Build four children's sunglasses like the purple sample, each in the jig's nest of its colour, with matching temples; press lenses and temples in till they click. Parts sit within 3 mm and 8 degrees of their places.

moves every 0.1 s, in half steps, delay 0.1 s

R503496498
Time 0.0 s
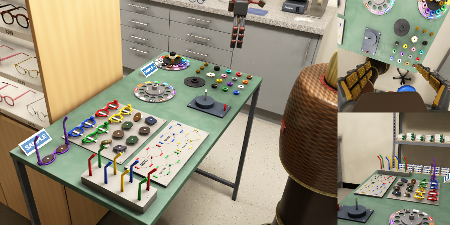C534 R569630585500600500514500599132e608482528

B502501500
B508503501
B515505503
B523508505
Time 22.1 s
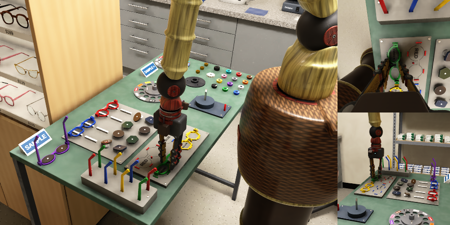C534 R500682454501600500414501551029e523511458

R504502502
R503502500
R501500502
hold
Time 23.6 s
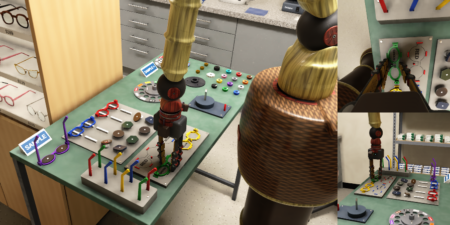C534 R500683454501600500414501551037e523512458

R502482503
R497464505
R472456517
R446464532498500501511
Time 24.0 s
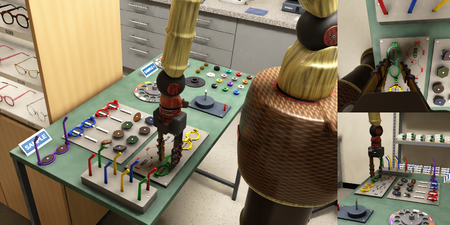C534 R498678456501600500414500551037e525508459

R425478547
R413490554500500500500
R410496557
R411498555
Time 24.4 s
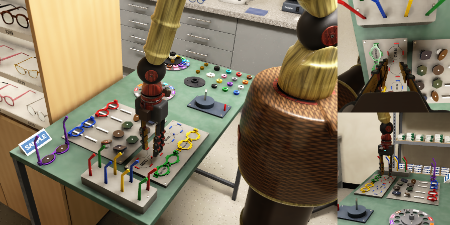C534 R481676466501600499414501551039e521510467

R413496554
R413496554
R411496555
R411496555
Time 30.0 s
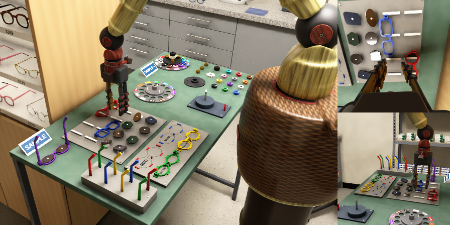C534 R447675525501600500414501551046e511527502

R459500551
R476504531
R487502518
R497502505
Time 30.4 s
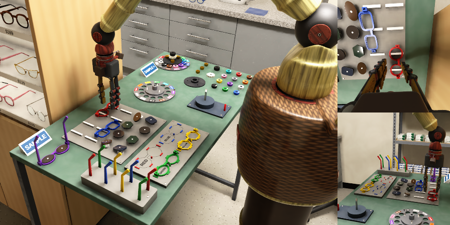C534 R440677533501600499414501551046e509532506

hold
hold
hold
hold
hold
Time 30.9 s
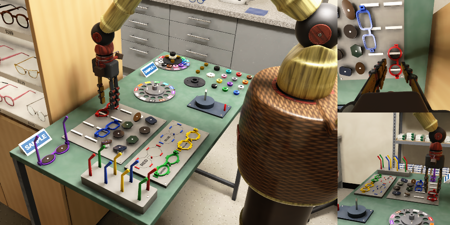C534 R440677533500600500414500551046e509533506

hold
R503496498
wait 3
R500508497
R499520498
R500524497
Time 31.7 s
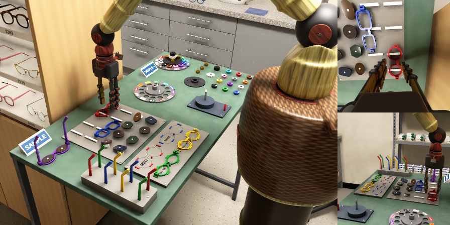C534 R440679533500600500414500551046e508534507

R502516499500500500484
R503510498
hold
R502498499
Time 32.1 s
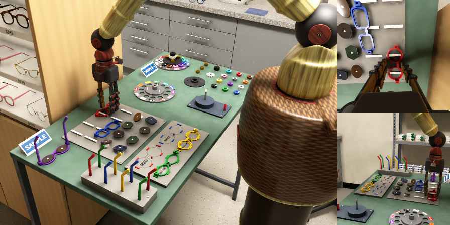C534 R439682533500600500414501551045e507537507

hold
hold
hold
hold
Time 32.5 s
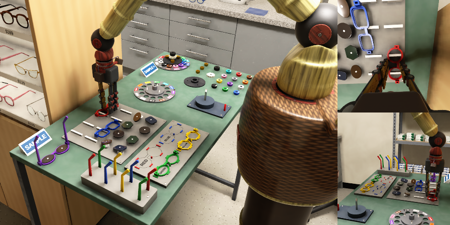C534 R439682533500600500414501551034e507537507

R503496498500500500495
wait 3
R503480498
R507464492
R521460468
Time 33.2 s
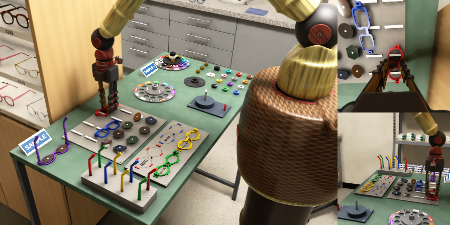C534 R439679533500600500414500551034e508534506

R543474438
R555486418
R559494410
R560498409
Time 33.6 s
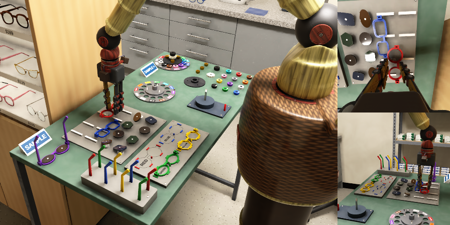C534 R449676518500600500414500551034e512524498

R560498409499498498500
R560496409
R560498409
R562496410
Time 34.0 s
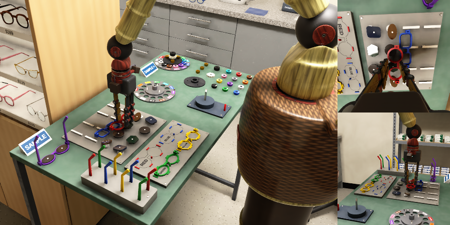C534 R461676499500600500414500550034e515518488

R562496410
R562496410
R562498410497500500500
R562498410
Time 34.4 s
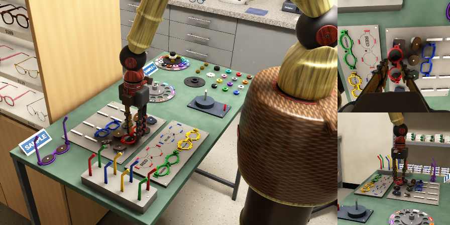C534 R474676480500600500414500550034e519513476

R562498415
R551500429
R537502447
R522508470
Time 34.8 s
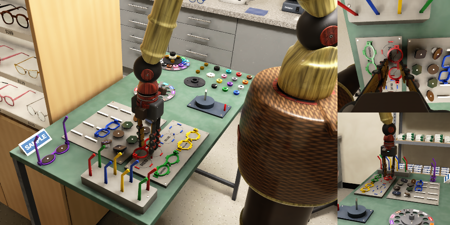C534 R484677464500600500414500550034e522510466

R511510488
R504506499
hold
hold
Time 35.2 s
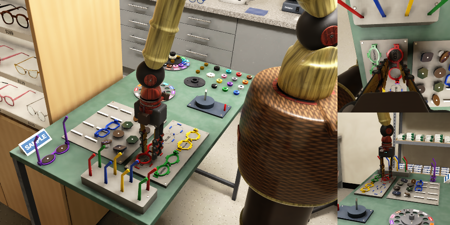C534 R485679463500600499414501550034e522511465

hold
R503498500
hold
R502500503
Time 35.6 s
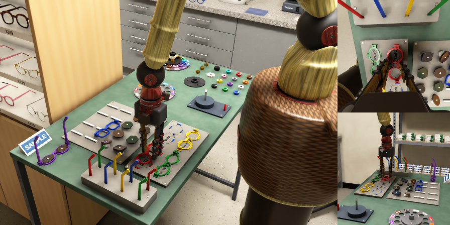C534 R485679463500600499414501550034e522511465

hold
hold
R502496503
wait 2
R501504502
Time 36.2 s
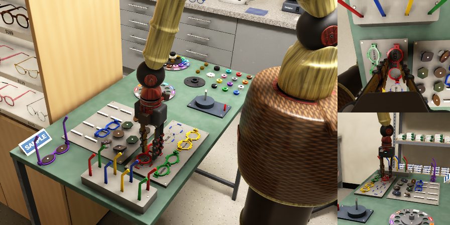C534 R485679463500600499414501550034e522512466

R501512502500498500500
R501512502
R501508502
R503504500
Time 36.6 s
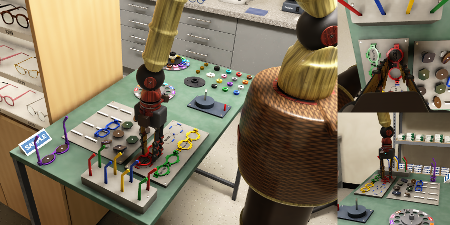C534 R485681463501600499413501550034e520514465

R504504502
R502502503
R501502502
R501500502
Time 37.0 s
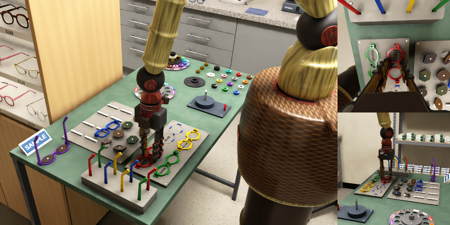C534 R485683463501600499413501550034e519515465

hold
hold
R501498502500500500510
R501498502500500500508
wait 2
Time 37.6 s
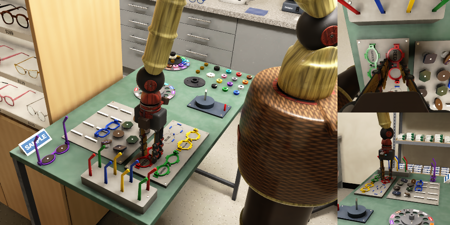C534 R485683463500600500413501549034e519515465

hold
hold
hold
hold
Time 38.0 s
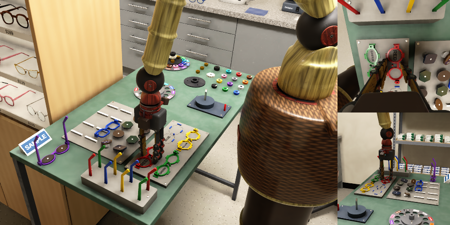C534 R485683463501600500413501549042e519515465

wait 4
R502496503
hold
hold
hold
R501478502500510500500
R496460508500518500500
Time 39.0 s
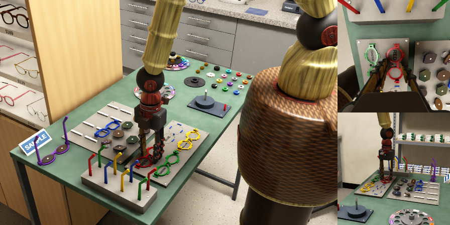C534 R485682463501600500414501552042e520514465

R474454528500526500500
R451466554500532500511
R429480574500534500500
R419492582500534500500
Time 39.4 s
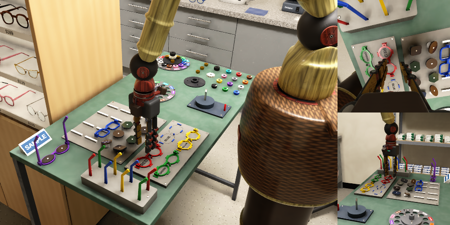C534 R476675472500600499427501568042e520511472

R418498583500534500500
R423498579500536500500
R437498568501536502500
R453500550501532502500
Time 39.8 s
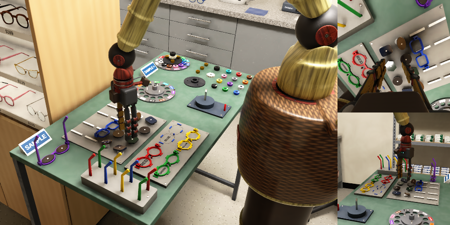C534 R459675489501600499447502585053e515517482

R472502532501526502500
R484504518501518502500
R493502508
hold
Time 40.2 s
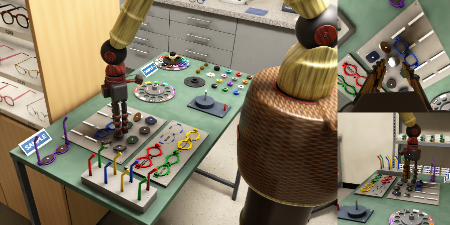C534 R455677493501600499459501591053e513520484

hold
hold
hold
R501510502
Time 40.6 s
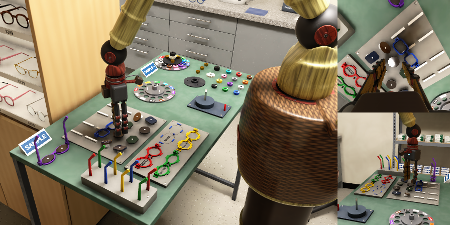C534 R455677493500600499458501591053e513520484

R500522503
R501524502
R501516502500500500484
R503508500
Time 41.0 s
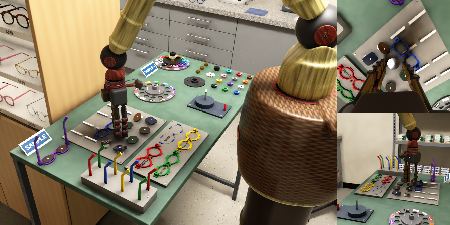C534 R455681493501600499458501591053e511524485

R503502500
R503498500
hold
hold
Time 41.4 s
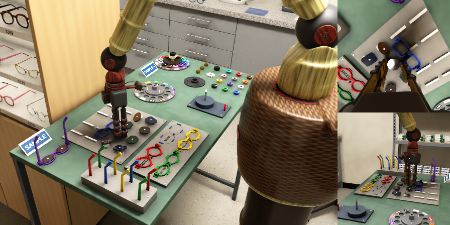C534 R455682493501600499458501591041e511524485

hold
R501498502500500500495
hold
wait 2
R503482500500494500500
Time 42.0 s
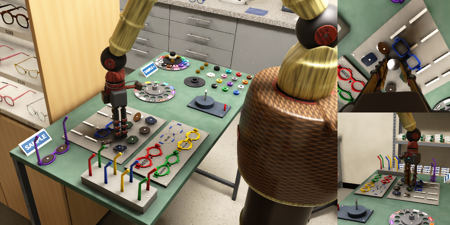C534 R455682493501600499458501591040e510524485

R506468495500486500500
R520466474497478500500
R540476450497474500500
R552486433497472500500
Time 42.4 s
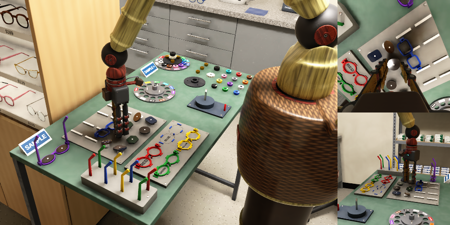C534 R458677488501600498446502584040e514519482

R556492425498472497500
R556498422496472495500
R554498424498472497500
R557498424496472498500
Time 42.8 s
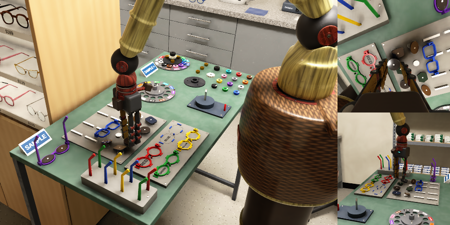C534 R469677472503600498430504572040e517515472

R555498428496472498500
R548500439498472497500
R536502456498472497500
R521504475498478497500
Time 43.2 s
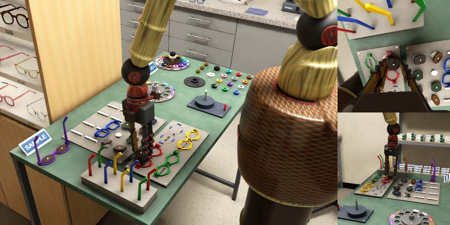C534 R479677459505600497417505556040e520513464

R510508490496486498500
hold
hold
R504496502500498500500
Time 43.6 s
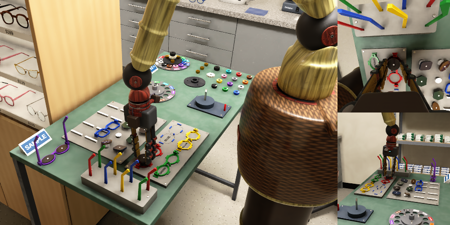C534 R480678457506600496414507551040e519514463

hold
hold
R501504502
R501512502
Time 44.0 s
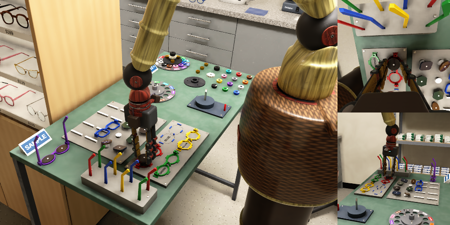C534 R480679457506600496414507550040e519514463

R503514500
R503508500
R500502503
R500498503501500502500
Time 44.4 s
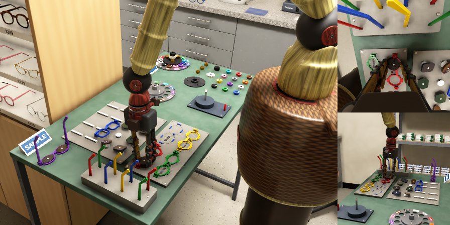C534 R480682457506600496414507550040e518516463

R501498504503500508500
R503498500506500511510
R504498499505500509507
R503496500
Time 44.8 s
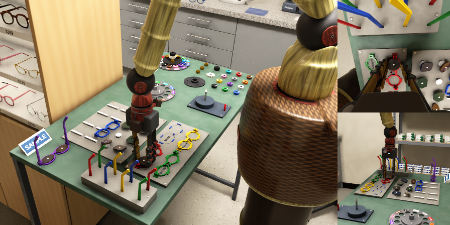C534 R480682457501600499413501550040e519516461

hold
hold
hold
hold
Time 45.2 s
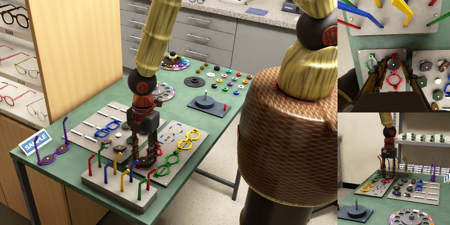C534 R480682457501600500413501550047e519516462

R503490500
R503484500501500502481
hold
hold
